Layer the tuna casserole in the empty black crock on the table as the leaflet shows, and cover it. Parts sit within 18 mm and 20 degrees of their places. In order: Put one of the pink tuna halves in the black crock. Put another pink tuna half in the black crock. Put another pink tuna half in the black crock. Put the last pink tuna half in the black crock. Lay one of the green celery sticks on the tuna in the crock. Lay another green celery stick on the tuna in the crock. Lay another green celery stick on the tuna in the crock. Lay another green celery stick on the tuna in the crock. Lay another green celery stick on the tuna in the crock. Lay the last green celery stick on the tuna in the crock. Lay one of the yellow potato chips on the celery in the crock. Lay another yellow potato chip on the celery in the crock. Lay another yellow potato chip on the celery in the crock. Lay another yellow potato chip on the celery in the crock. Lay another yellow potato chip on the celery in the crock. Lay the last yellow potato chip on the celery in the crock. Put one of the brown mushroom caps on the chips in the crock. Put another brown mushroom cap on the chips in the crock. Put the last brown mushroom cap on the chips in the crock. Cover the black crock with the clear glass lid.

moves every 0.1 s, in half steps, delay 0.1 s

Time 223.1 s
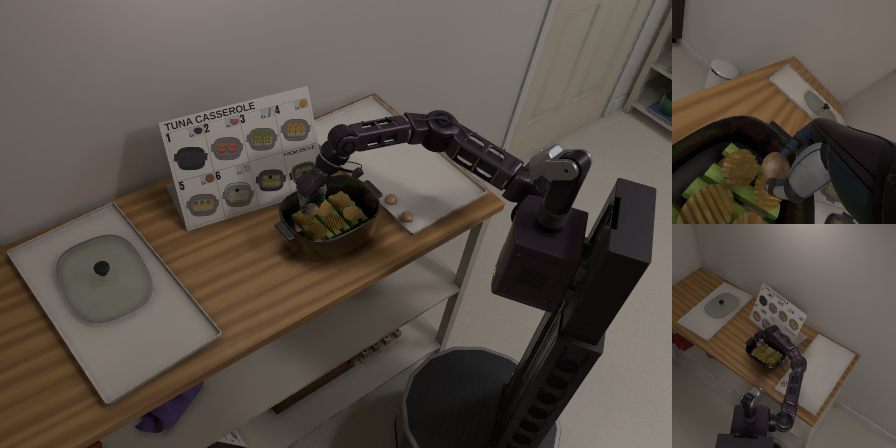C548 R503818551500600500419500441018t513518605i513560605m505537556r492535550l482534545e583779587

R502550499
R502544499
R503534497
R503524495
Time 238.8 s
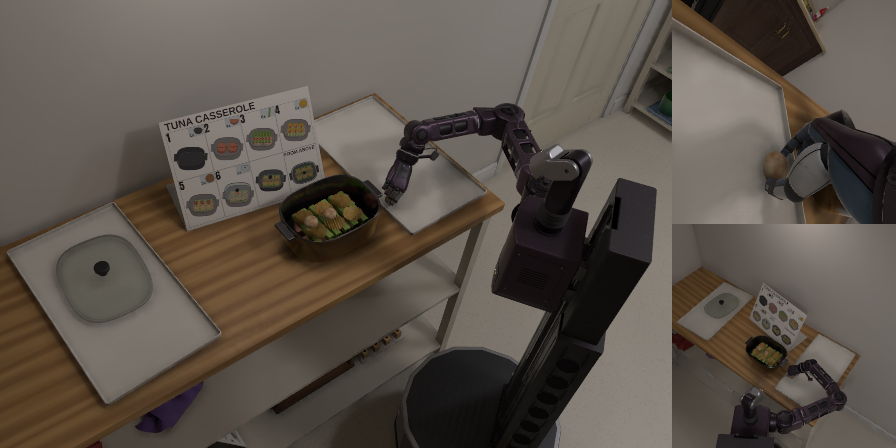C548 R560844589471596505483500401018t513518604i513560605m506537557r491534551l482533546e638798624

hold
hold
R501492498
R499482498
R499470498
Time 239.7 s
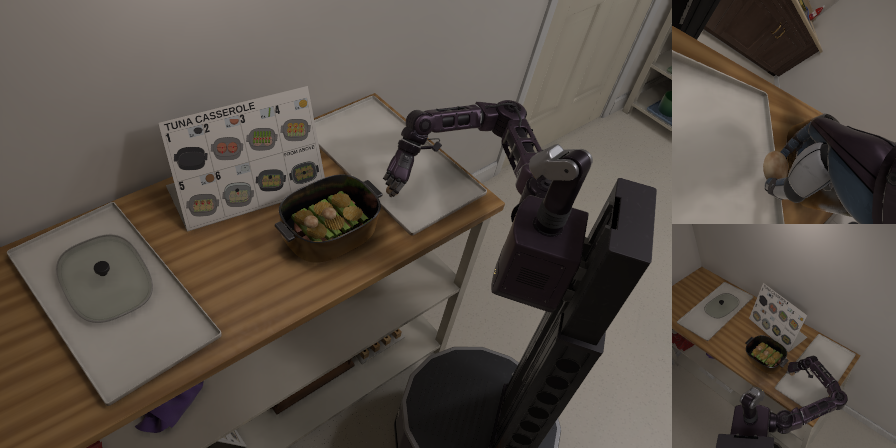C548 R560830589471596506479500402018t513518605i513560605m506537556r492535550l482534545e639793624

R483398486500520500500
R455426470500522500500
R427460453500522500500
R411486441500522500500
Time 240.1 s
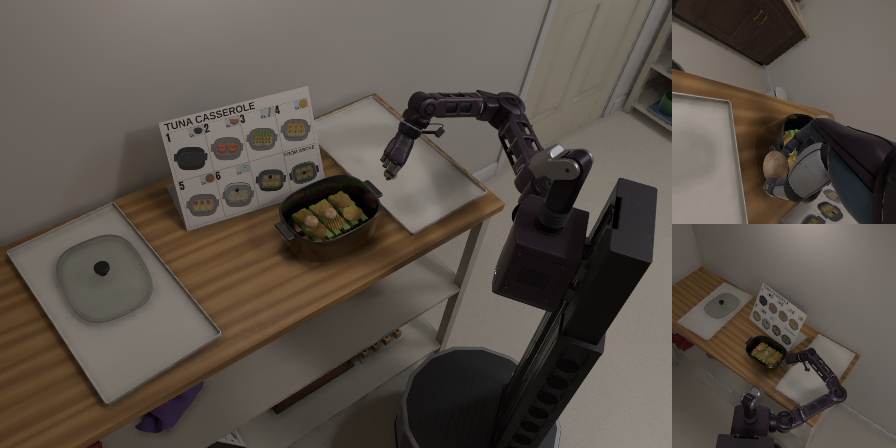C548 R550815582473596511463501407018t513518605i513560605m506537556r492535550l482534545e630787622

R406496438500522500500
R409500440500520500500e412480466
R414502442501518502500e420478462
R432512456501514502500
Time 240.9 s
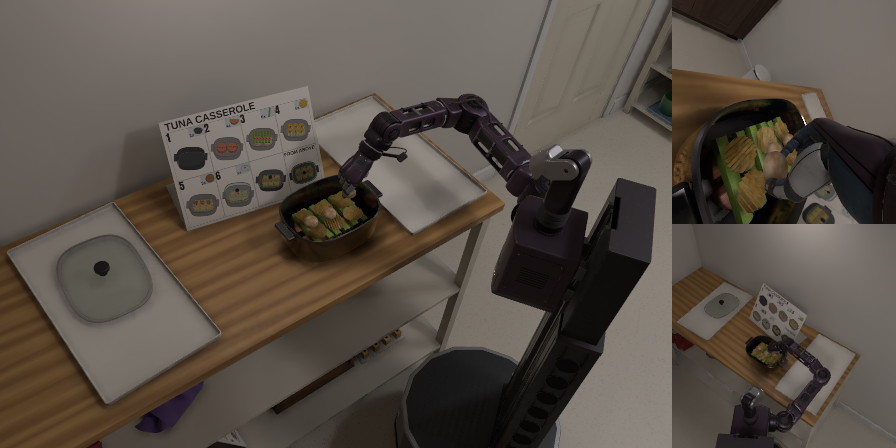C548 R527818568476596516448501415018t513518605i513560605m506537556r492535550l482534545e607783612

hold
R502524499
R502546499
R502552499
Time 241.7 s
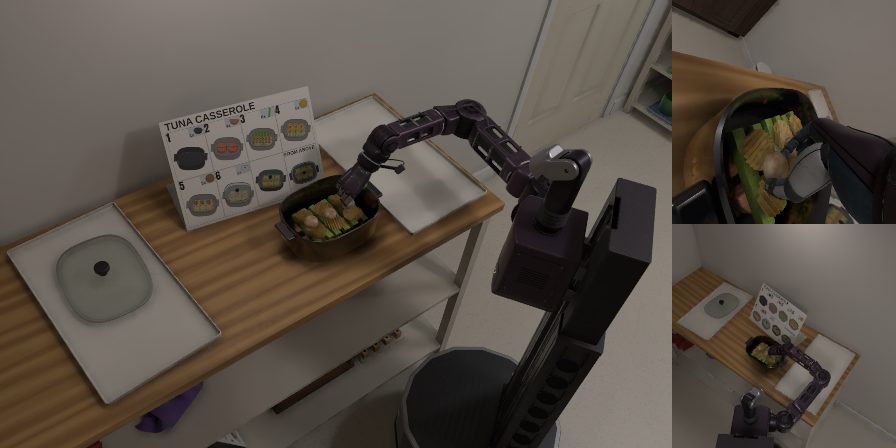C548 R527829568475596516448500415018t513518605i513560605m506537556r492535550l482534545e607788613

Rt500499500i500501500
Rt500497500i501503500
Rt500495500i500505500
Rt500494500i500507500m500500503r500500502l500500501
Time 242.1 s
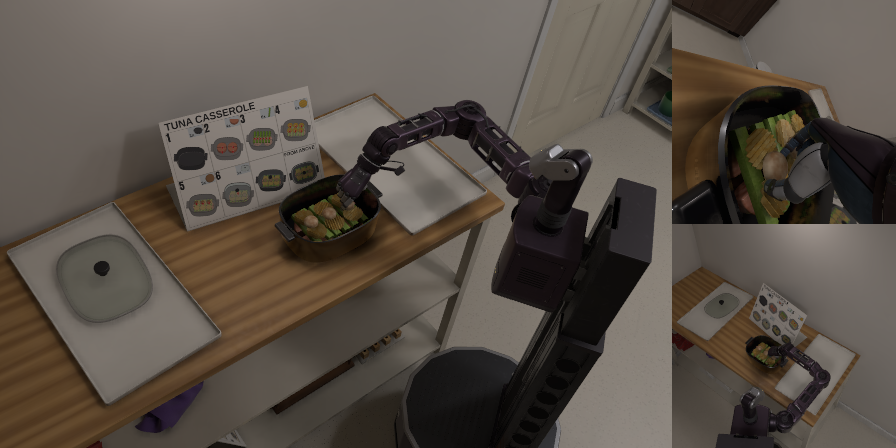C548 R527830568475596516448500415024t513514605i513564605m506537556r492535550l482534545e607789613

Rt500496500i500505500m500500505r500499504l500500502
Rl500500503
Rm500500503r500499504
Rm500500502r500500502
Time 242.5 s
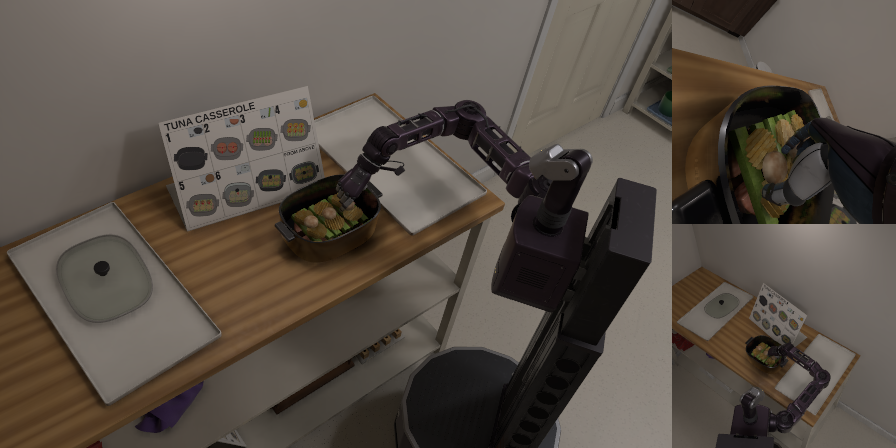C548 R527830568475596516448500415029t513511605i513568605m506536562r492534555l481533549e607789613

Rl500500501
Rr500500501
hold
Rl501500501
Rl501499501
hold
R501486498
R501462498
R501438496e503464497
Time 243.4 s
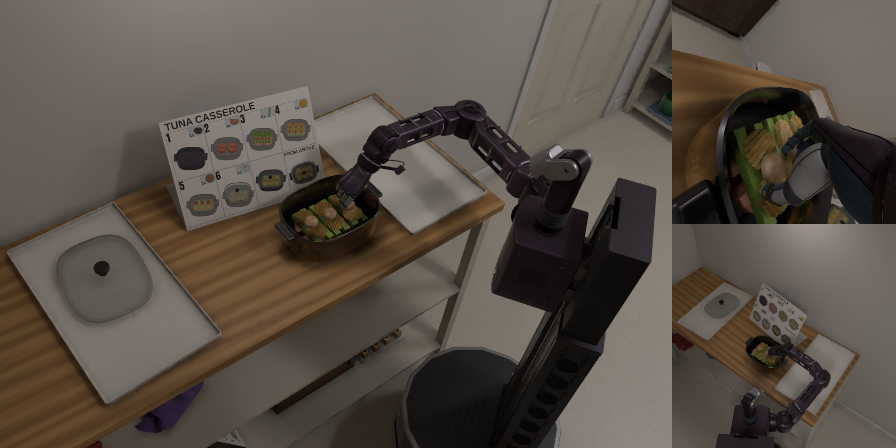C548 R527826568475596516448501415029t513511605i513568605m506536562r492533556l482533550e607787612

R501422496e503458495
R501432498
R503464497
hold
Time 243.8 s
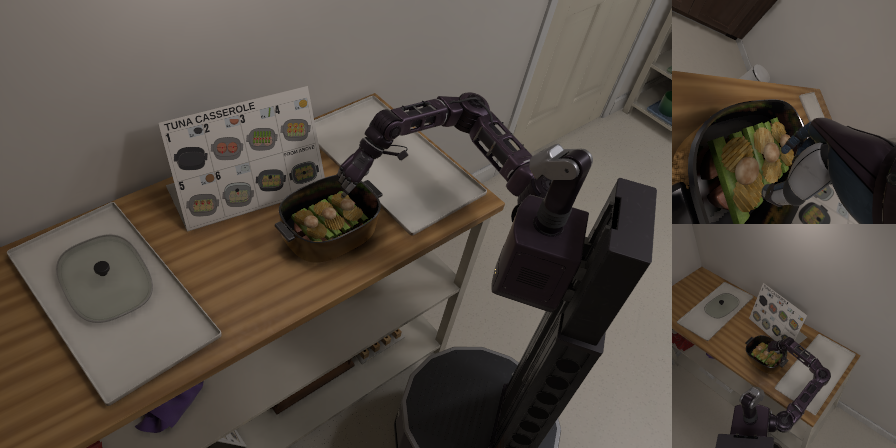C548 R528814568475596516448501415029t513511605i513568605m506536562r492533556l482533550e607781611

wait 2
Ri500501500m500500501
Rt499495501i501506501m499501510
Rt499488501i504514501m498508527
Rt500482499i505516500m499532540
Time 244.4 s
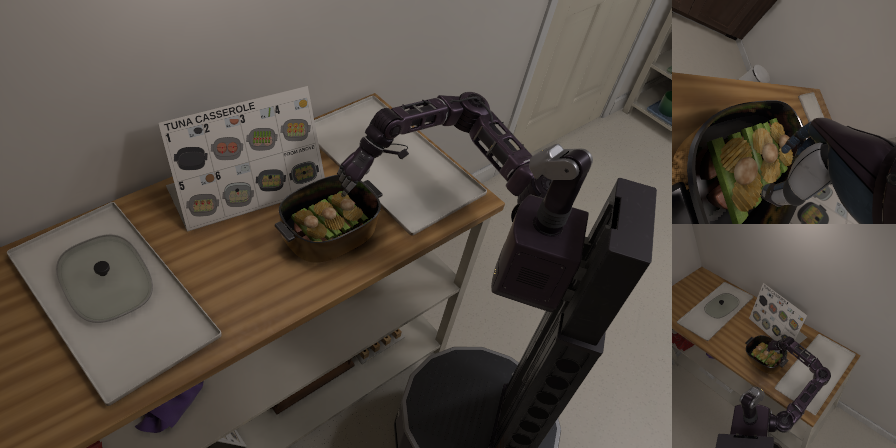C548 R527815568475596516448501415033t513508605i513571606m505536568r492533556l482533550e607781611

Rt500484498i505514498m500550532
Ri504508498m501540516
Rm502525502
Rm501511500
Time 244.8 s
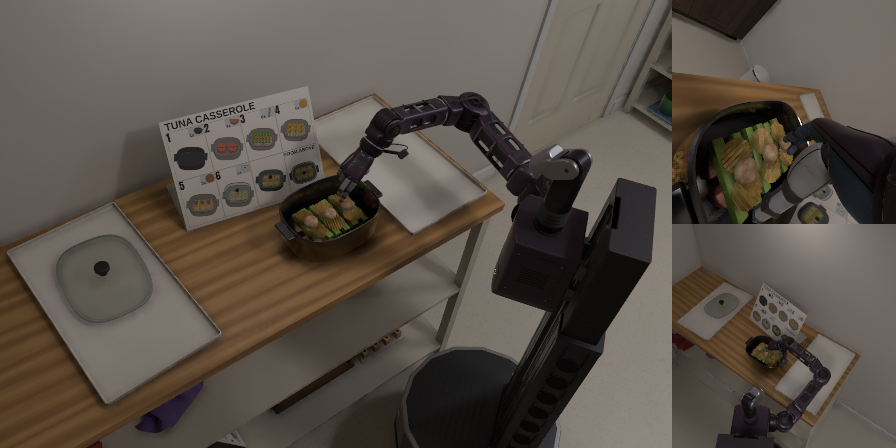C548 R527815568475596516448501415081t512491604i519587605m505582606r492533556l482533550e607781611

hold
Rm500503500 B502503501
B508511503
B517522507
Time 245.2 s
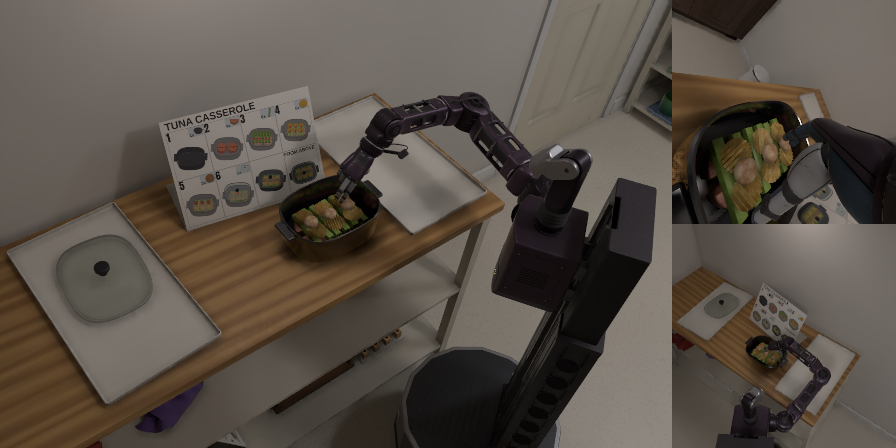C548 R527814567475596515448500415081t512490603i520588605m505590606r492533556l482533550e604781610

B525533510
B530542513
B533547514
B535548515
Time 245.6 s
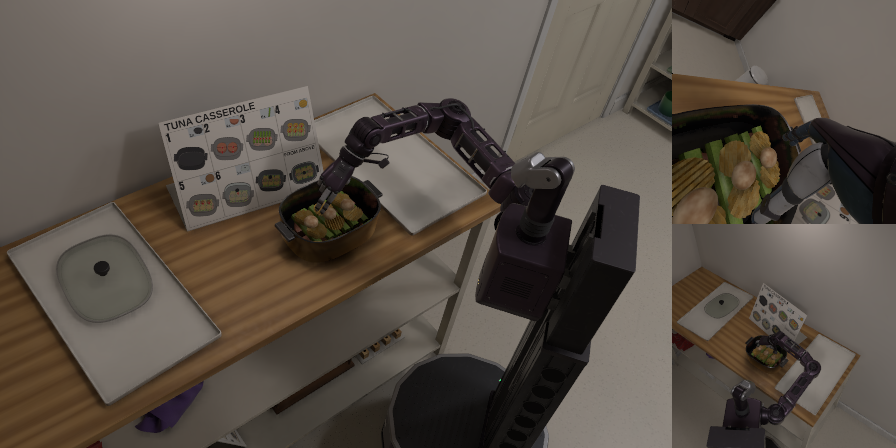C548 R505815550475596515451501413081t512490603i520588605m505590605r492533556l482533550e583781596

B533546514
B529541513
B524533510
B517523507
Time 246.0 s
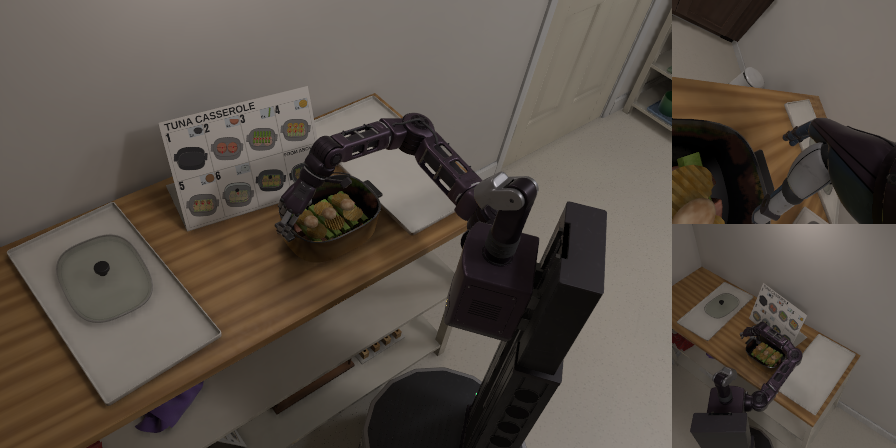C548 R487815533474596514454501411081t512490603i520588605m505590605r492533556l482533550e561781582

B509511504
B505506503
B510512504
B520523507
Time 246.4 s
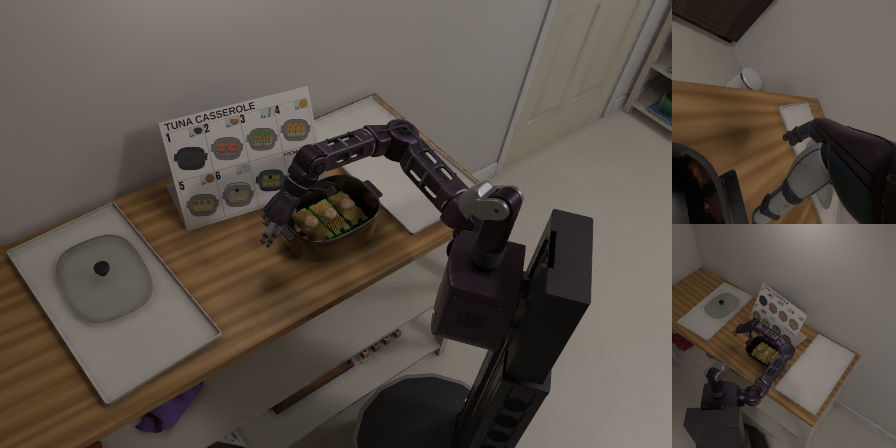C548 R481814528473595513456500410081t512490603i520588605m505590605r492533556l482533550e555781577

B529532510
B535540513
B538544515
B539545515
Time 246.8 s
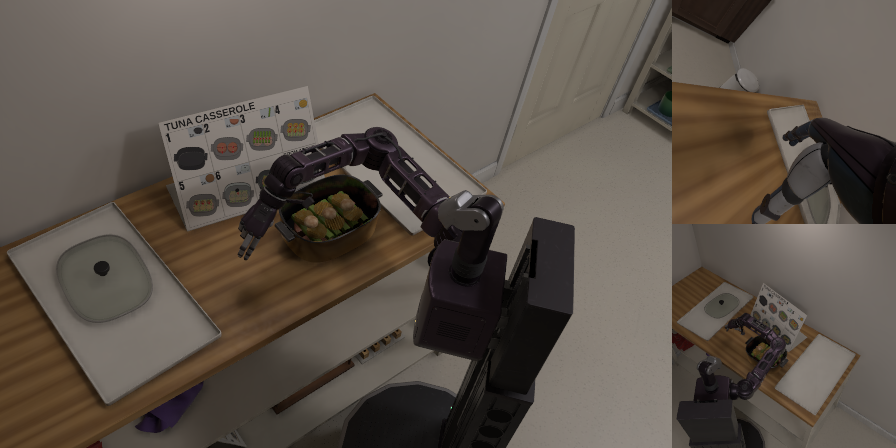C548 R462815512474596513459501409081t512490603i520588605m505590605r492533556l482533550e532781563

R502498499 B537542514
B533537512
B527530510
B518520507
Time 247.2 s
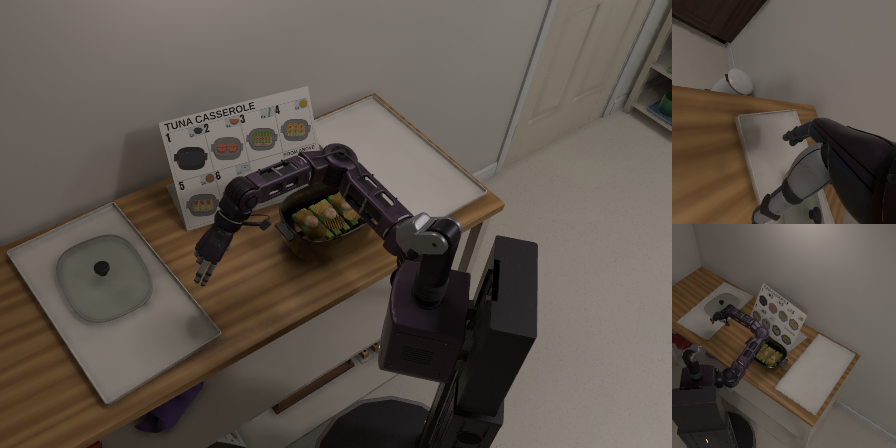C548 R439815492473596512463501407081t512490603i520588605m505590605r492533556l482533550e511781548

B509510504
B506506502
B512511504
B522521508
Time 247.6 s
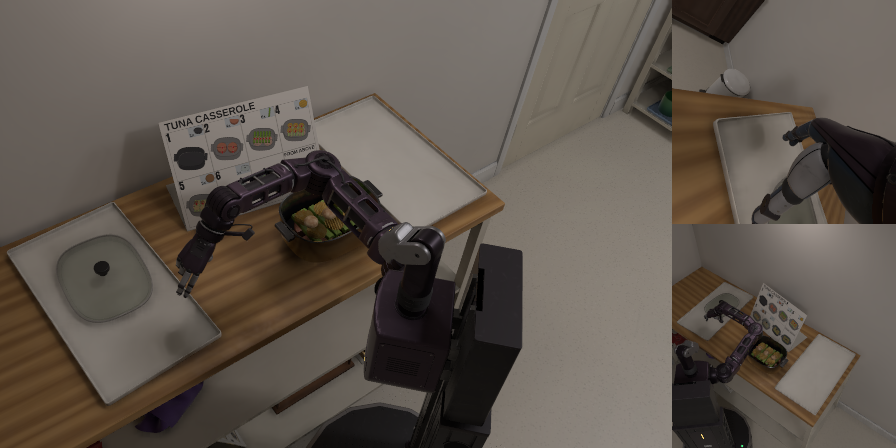C548 R436814489472596511463500407081t512490603i520588605m505590605r492533556l482533550e505781544

B531531511
B539538514
B542541515
B543541515
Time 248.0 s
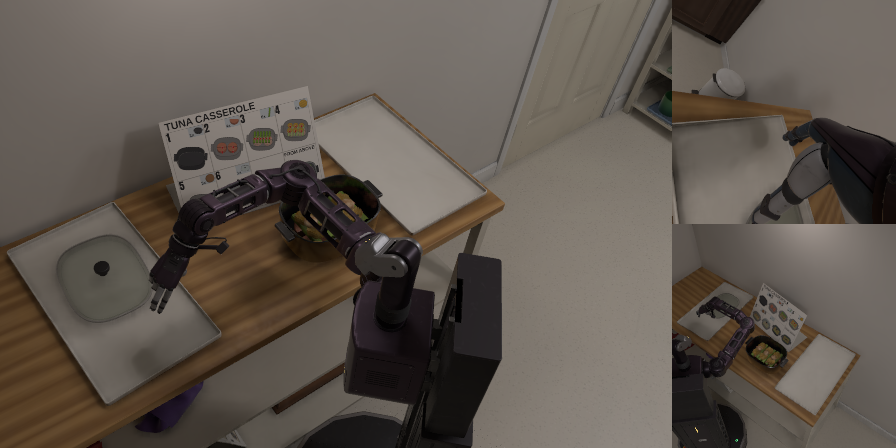C548 R417814472472596510467501406081t512490603i520588605m505590605r492533556l482533550e482781529

B540538514
B535533512
B526526510
B517517506
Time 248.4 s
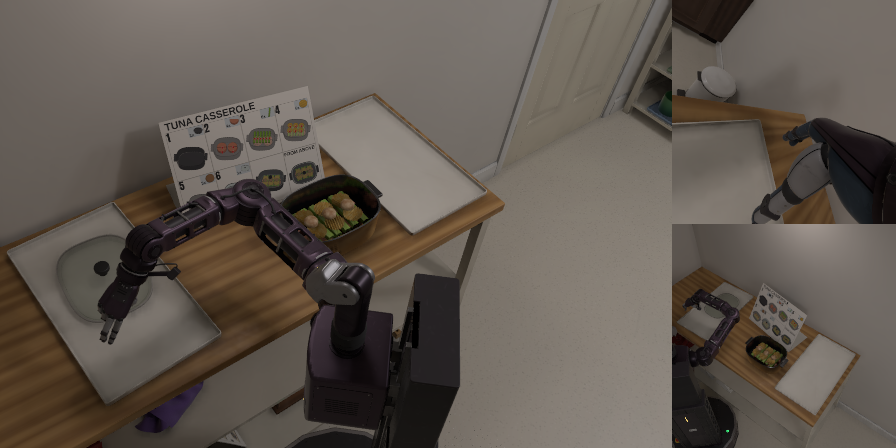C548 R397815453472596509471501404081t512490603i520588605m505590605r492533556l482533550e462781514

B507507502
hold
hold
hold
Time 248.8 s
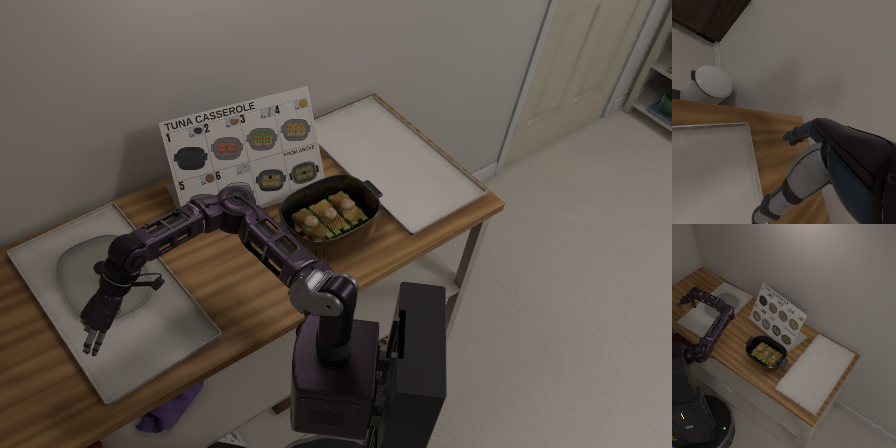C548 R394814450472596509471500404081t512490603i520588605m505590605r492533556l482533550e460781512

hold
hold
hold
hold
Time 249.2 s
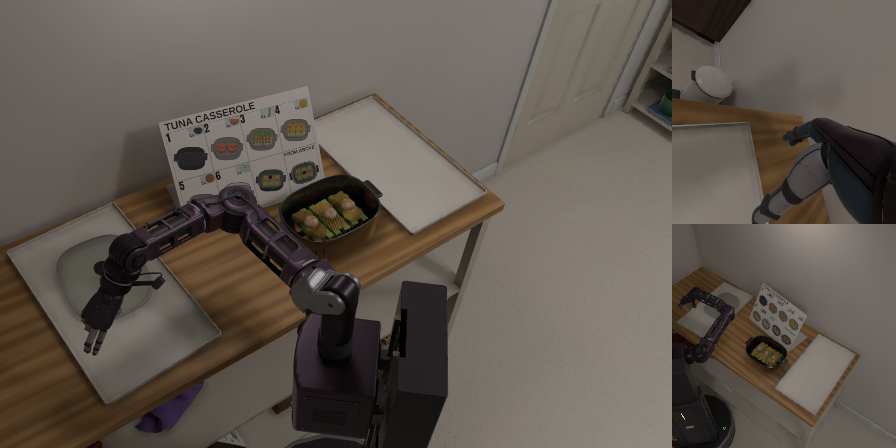C548 R394815450472596509471501404081t512490603i520588605m505590605r492533556l482533550e459781512

R496498520499508498500
R486500544499518496500t500504501i500495501m500494500
R478500571496532493500t500511501i500488501m500488500
R472500588495542489500t500515501i500489500m500488500
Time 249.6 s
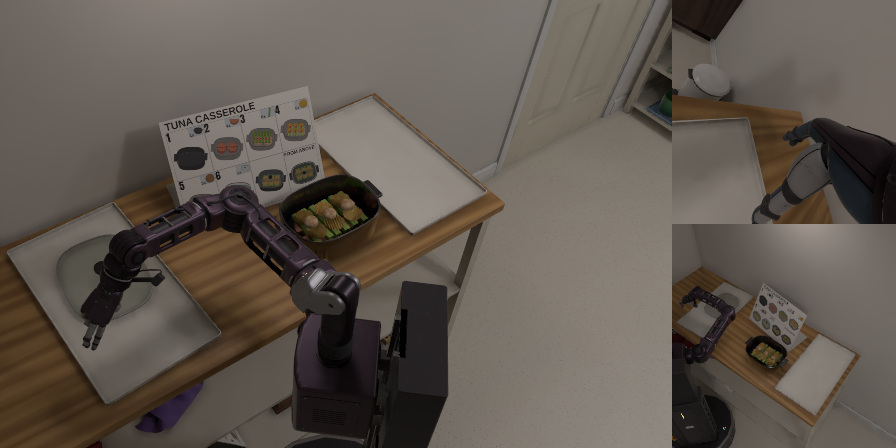C548 R392815456475596510463500407081t512492604i520584606m505587605r492533556l482533550e461782514

R469498597494550487500m500488500
R467498600492554488500t500504500i500500499m500495500e514496512
R467498600491556490500t500501500i500501500m500499500e514492511
R468498602489558491500t500506500i500496500m500498500r500501499l500500499
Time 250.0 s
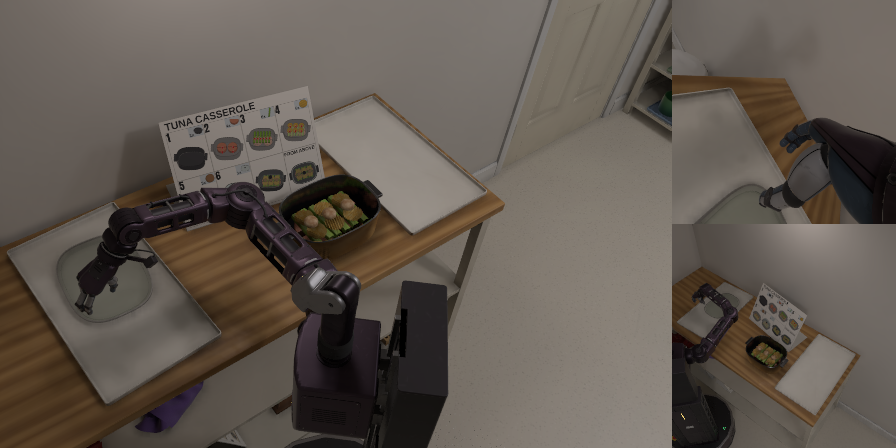C548 R385815476488599511433500426058t512504605i520576605m505574605r492533556l482533550e464781517

R467498604489558493500t500502500i500496500m500498500r500501500l500501500
R467500604489558493500t500503500i500499500r500500499
R469502599488552495500t500498500i500499500r500500501l500500501
R473508590491546497500
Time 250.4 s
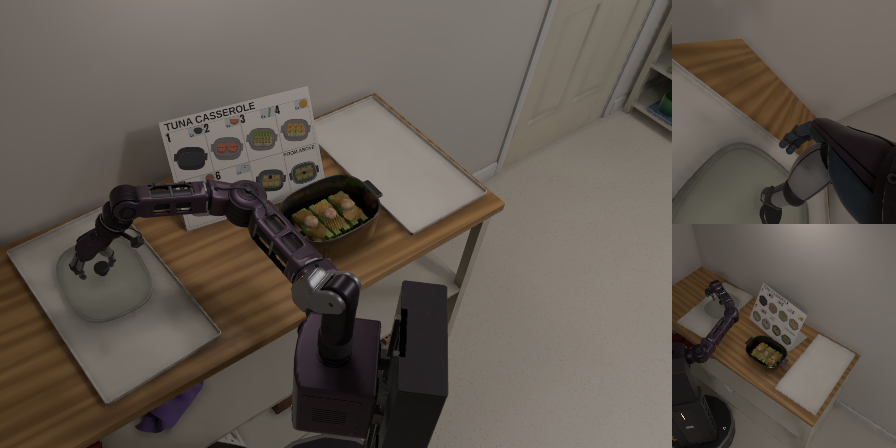C548 R378815497498600506409500458053t512508605i520573605m505573605r492534555l482533550e464782517

R480524566493536498500i500499500
R489536534496526499500
R495526512498514501500
R501510502
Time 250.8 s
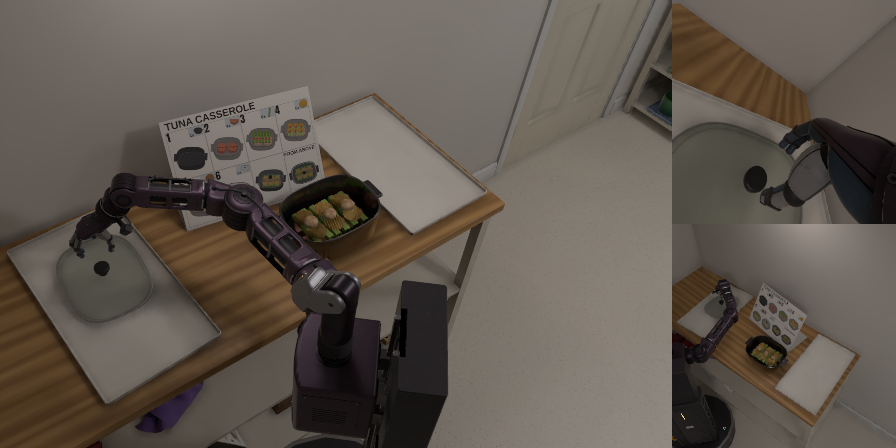C548 R374821509500600500402500481054t512506605i520572605m505573605r492534556l482533550e463785516

Re500494500
hold
hold
hold
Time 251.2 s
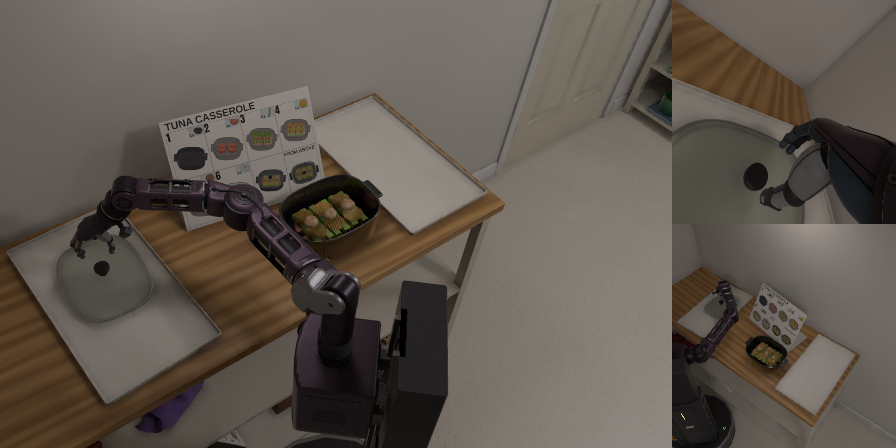C548 R374821509500600500402500481054t512506605i520572605m505573605r492534556l482533550e463784516

hold
R501528496
R503556495
R503562495
R501548498
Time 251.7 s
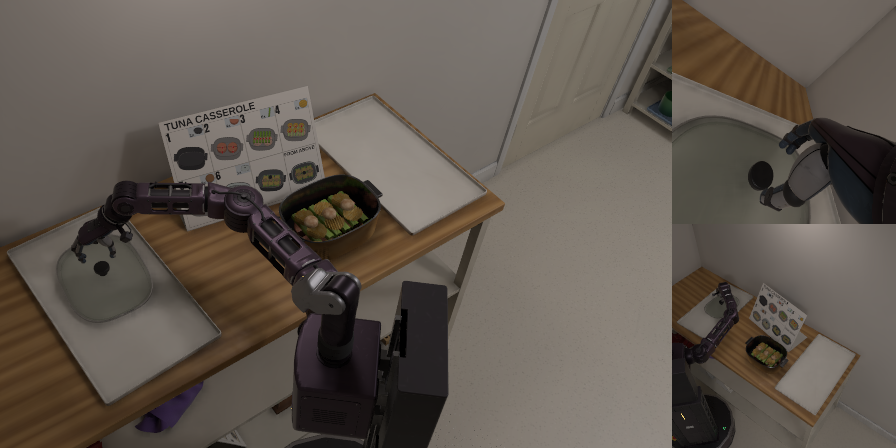C548 R374828509500600500402500481054t512506605i520572605m505573605r492534556l482533550e464788517

R501532498
R503522497
R503510497
hold
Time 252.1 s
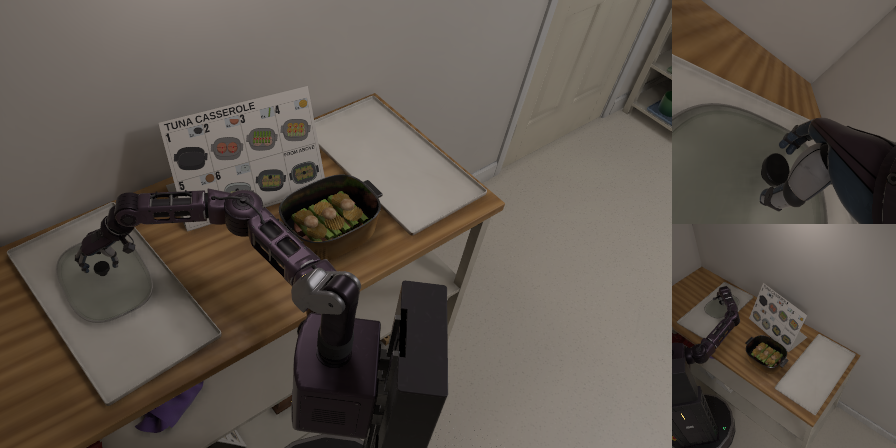C548 R375835509500600500402500481054t512506605i520572605m505573605r492534556l482533550e464790518

hold
Rt500504500i500495500m500495500
hold
Rm500495500
Rt500504500i500495500m500495500
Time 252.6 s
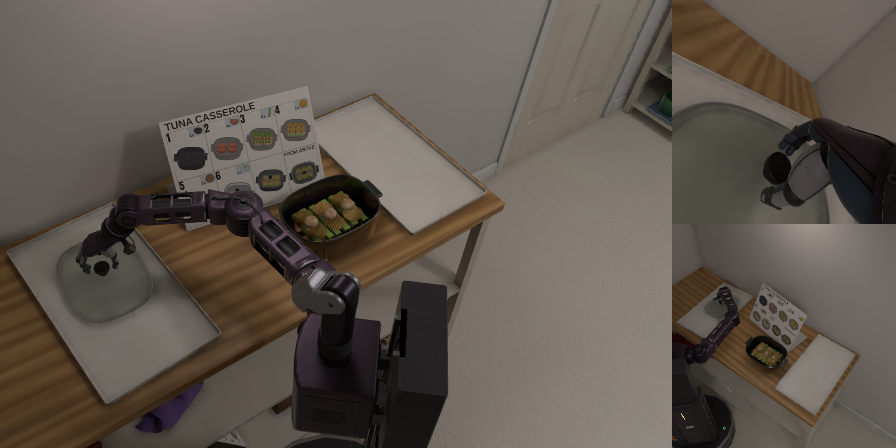C548 R375835509500600500402500481047t512509605i520568605m505569605r492534556l482533550e464790518

Rt500504500i500495500m500495500
Rt500504500i500495500m500495500
Rt500504500i500495500m500495500
Rt500504500i500494500m500495500
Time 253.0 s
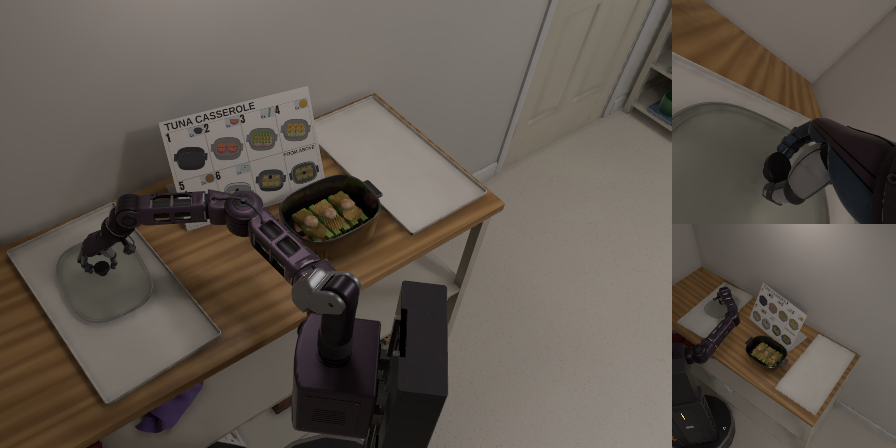C548 R375835509500600500402500481037t512513605i520563606m505563605r492534556l482533550e464790518

Rt500505500i500494500m500495500
Rt500505500i500499500m500500499
Rt501507499i500496499m500496499r500500499l500500499
Rt501515497i499492498m500492497r500500497l500500498
Rt502521494i499488497m500488496l501500498
Rl501500498
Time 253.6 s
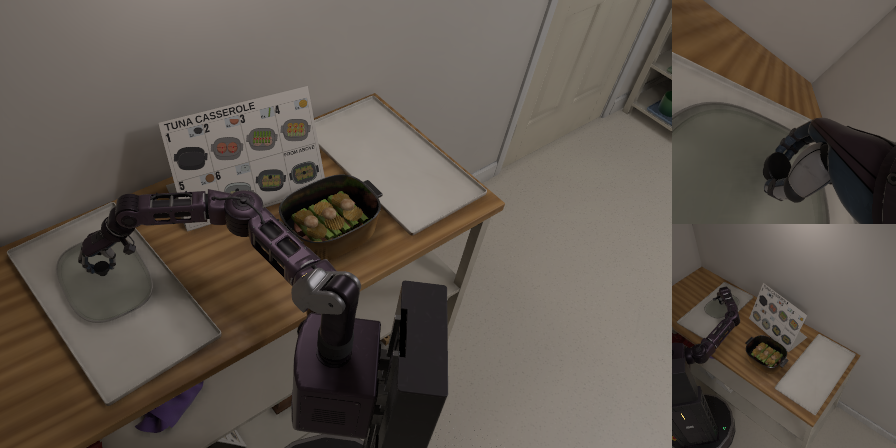C548 R374835509500600500402500481030t513517605i520559605m505560605r492534553l482533549e464790518

Rt502522494i498487497m500488496r500500498l501501498
Rr500500498
Rr500500498l500500498
hold
R501494498r500500498l500500498
R501488498
R501476498
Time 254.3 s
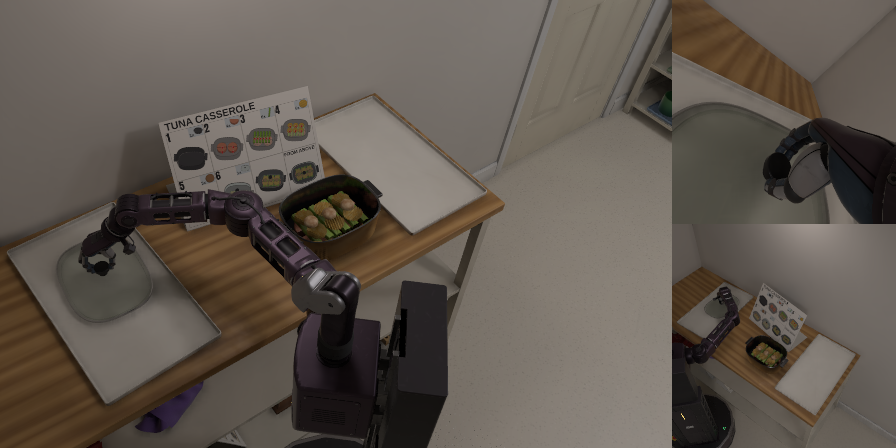C548 R374835509500600500402500481030t513517605i520559606m506559605r492534550l482533545e464790518

R501462498498500501500t501522494r500500498l500501498
R503446497498506501500
R500426494500518500500e500460494
R498412486502532499500e498446488
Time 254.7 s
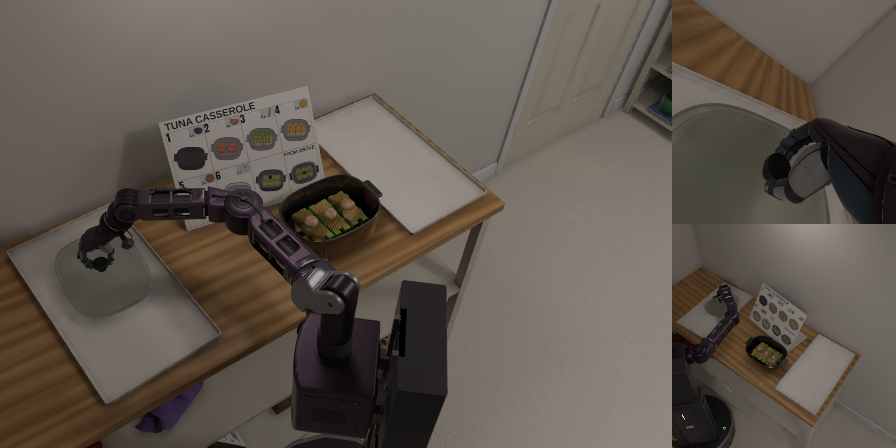C548 R374828509500600499401500484030t512517605i520559606m506559605r492534548l482534543e464786517

R490404474502542499500r500501499l500501499e491442476
R484406459500548500500e476442461
R475412445500552500500e469444445
R470424436502550501500e458448431
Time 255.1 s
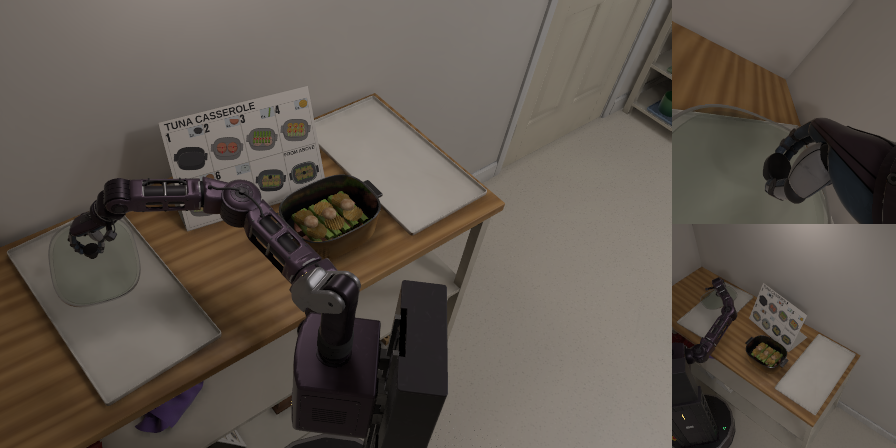C548 R372810503500600499401501513030t512517605i520559606m506559605r492535547l482535543e459774510

R467438426502548501500t503522494r499501500e452458418
R472466433500540500500e456476423
R478496448500530500500e466492441
R486512469500518500500
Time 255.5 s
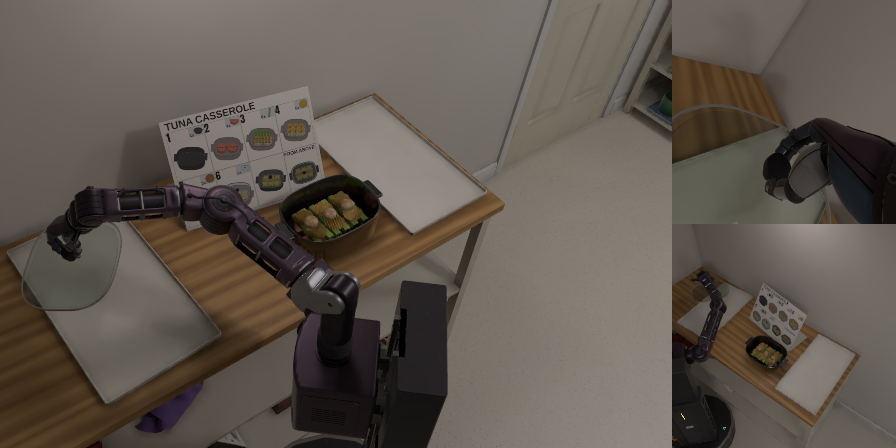C548 R365801489500600500411500545030t513516605i520559606m506559605r491535547l482535542e451768495

hold
hold
hold
hold
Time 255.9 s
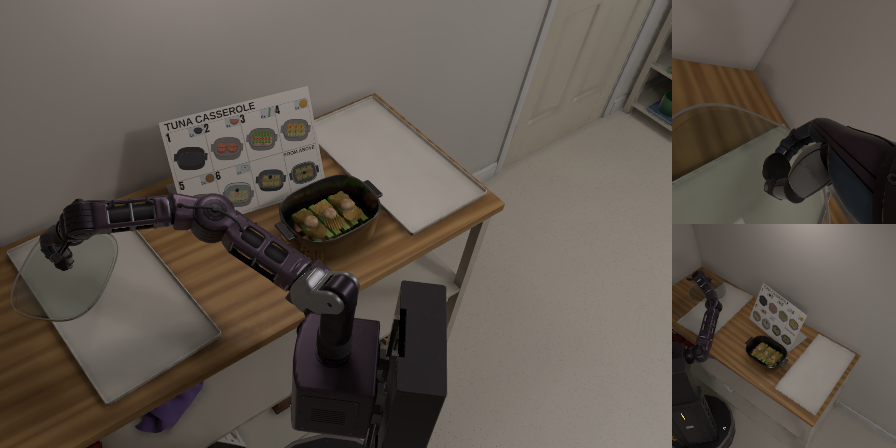C548 R364803488500600500412500548030t513516605i520559606m506559605r491535547l482535542e450769494

hold
R503496497
B498501496
B493502482
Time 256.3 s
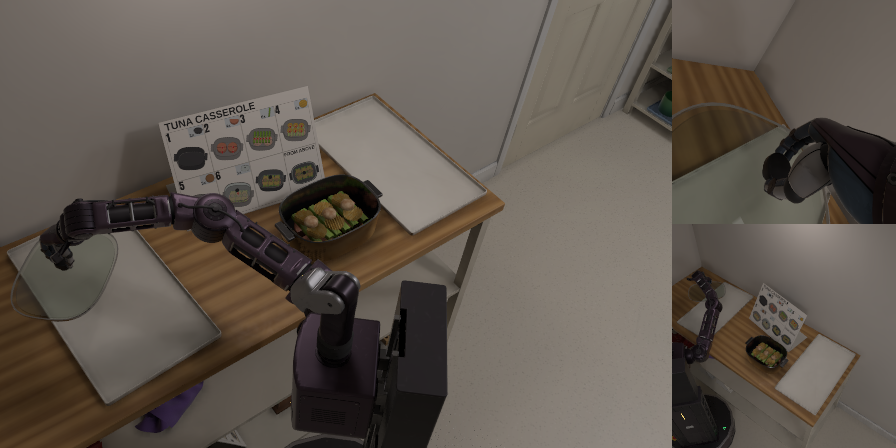C548 R364803488500600500412500548030t513516605i520559606m506559605r491535547l482535542e451769494

B486505465
B480508450
B477509441
B476509438
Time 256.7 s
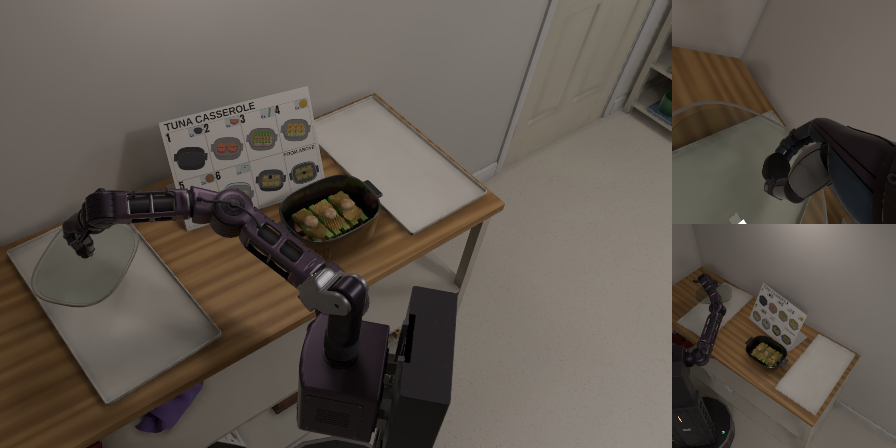C548 R383802506500600500420500560030t513516605i520559606m506559605r491535547l482535542e469769500

B478509442
B482507453
B488504470
B494502486
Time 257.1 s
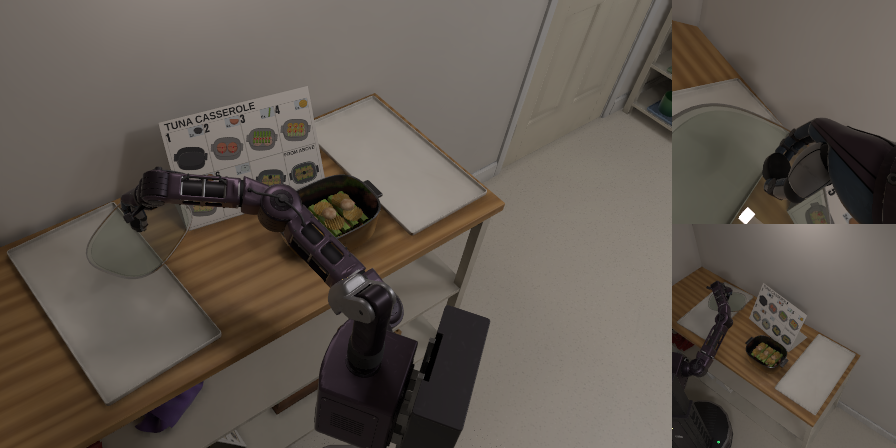C548 R404802521500600500429500570030t513516605i520559606m506559605r491535547l482535542e489769503

B495501487
R497498497502500499500 B489501474
R506492498 B481501456
B476502444
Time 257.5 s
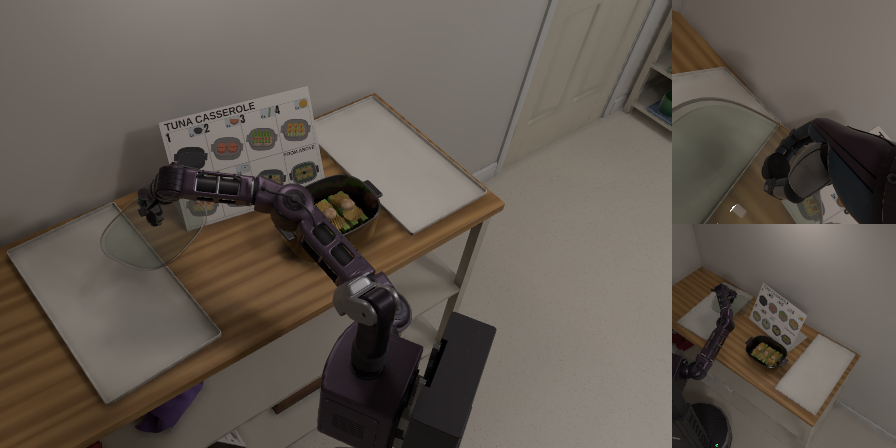C548 R417803530501600500435500576030t513516605i520559606m506559605r491535547l482535542e501769505

B474502439
B475502442
Rt500522494m499490497r500501499 B479502450
B485502463
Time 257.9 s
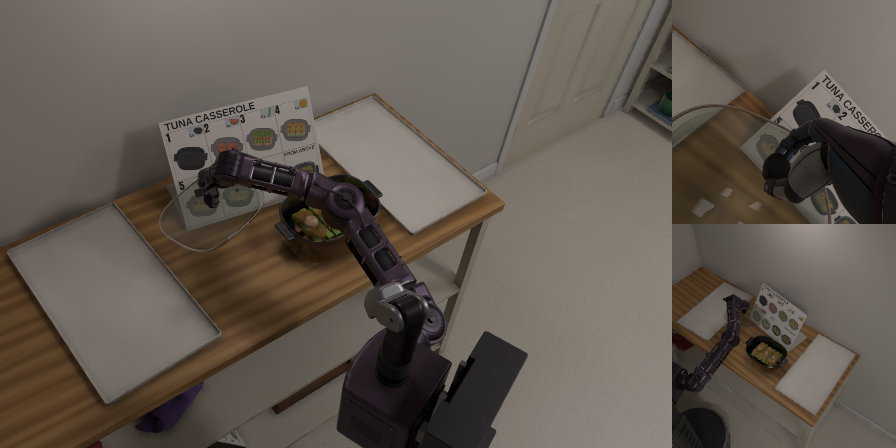C548 R451802545500600500449500586030t513517605i520559606m505559605r491536547l482535542e527769506

B492501481
R497498497 B495499489
B492498480
B485497462
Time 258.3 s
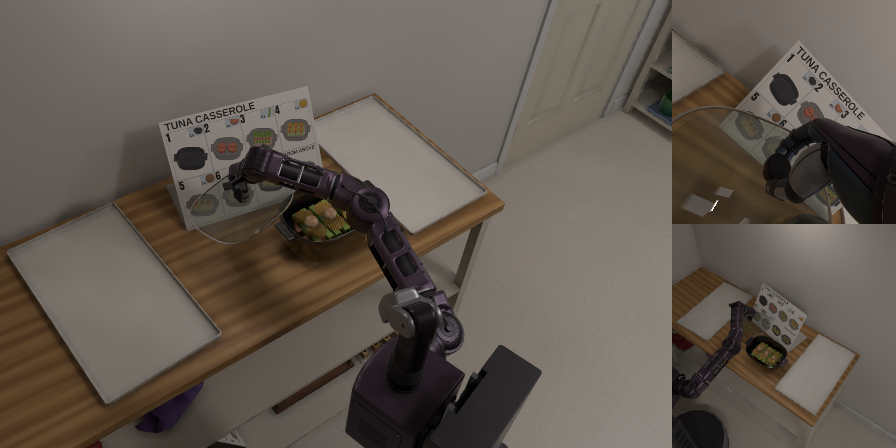C548 R461803549501600500454500589030t511517605i520559606m505559606r491536547l482535542e537769505

B479496448
Rt503522494m500489496 B476495441
B476495439
B478495444
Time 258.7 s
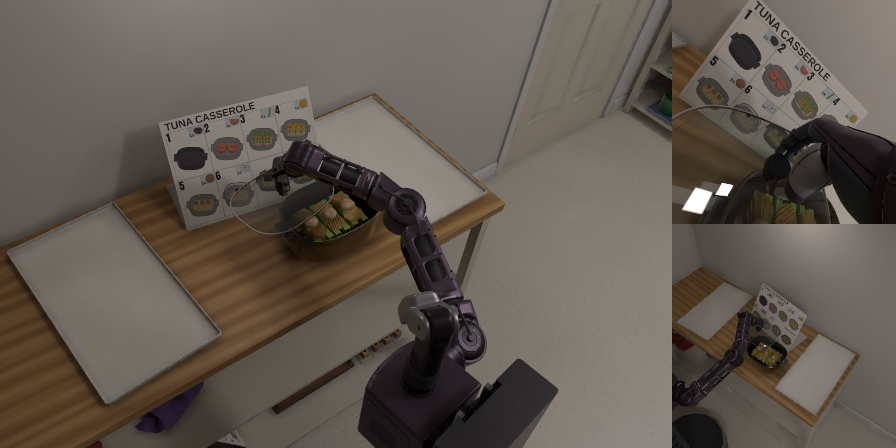C548 R499802558500600500470500595029t512517605i520559606m505559606r491536547l482535542e564769502

B482496455
B489498473
hold
hold
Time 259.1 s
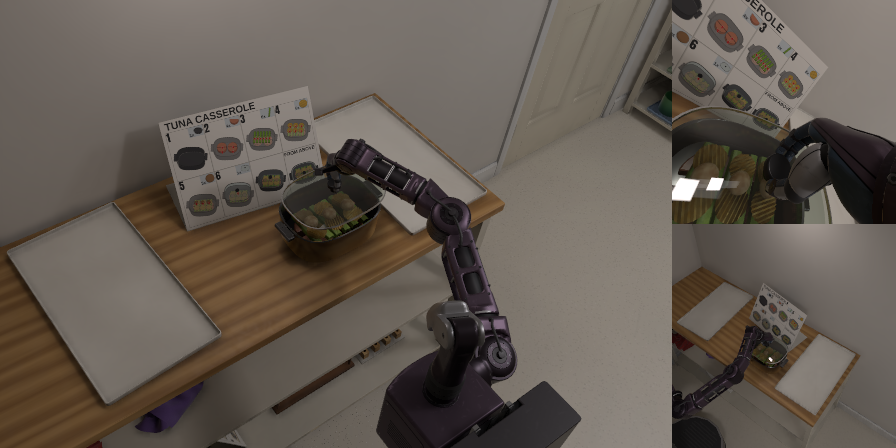C548 R518802560500600500479500598029t512517605i520558606m505559606r491536547l482535542e578769499

hold
hold
hold
hold
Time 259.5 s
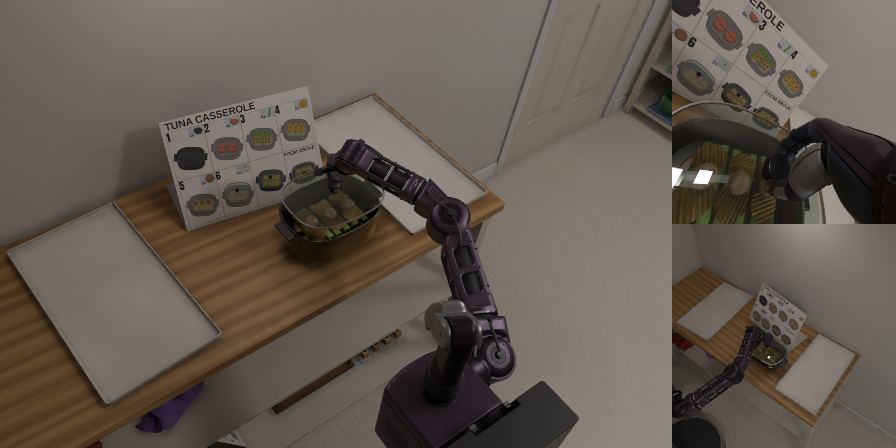C548 R517803560500600500479500598029t512517605i520558606m505559606r491536547l482535542e578769499

hold
hold
R493518496
R489538497500498500500
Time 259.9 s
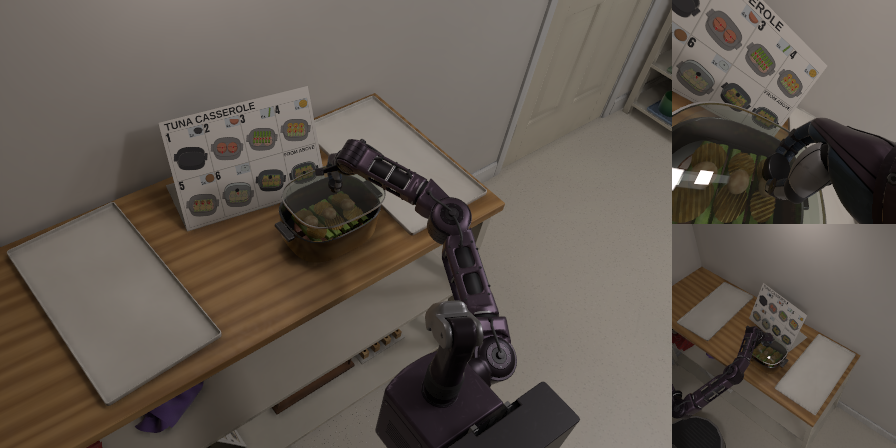C548 R517804560500600500479500598029t512517605i520558606m505559606r491536547l482535542e578769499

R489546497
R493534498
R499524496
R501516496
